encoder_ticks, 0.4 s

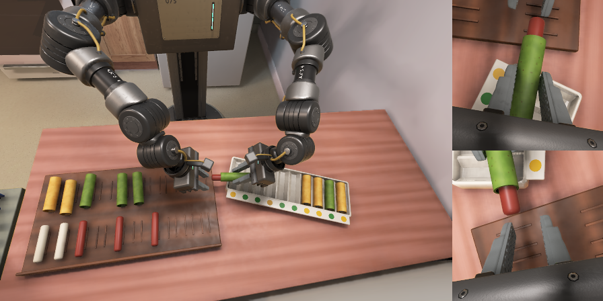R joints 107 9 -123 63 -36 38 -98, 685 -40 81, 8 49 -87, 99 -17 0, 30. L joints 105 7 -129 49 -31 59 -117, 689 60 90, -9 -57 -82, -99 17 0, 27. Torso joints 655. Base. Camera 932 -93 725, -46 19 -87, 21 97 10
3263,2156,650,2763,1636,2475,935,30,3240,2129,578,2607,1693,2724,719,27,655,0,0,2048

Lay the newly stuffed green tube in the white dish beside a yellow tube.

3252,2108,644,2698,1636,2501,940,30,3240,2130,578,2607,1694,2725,719,24,655,0,0,2048
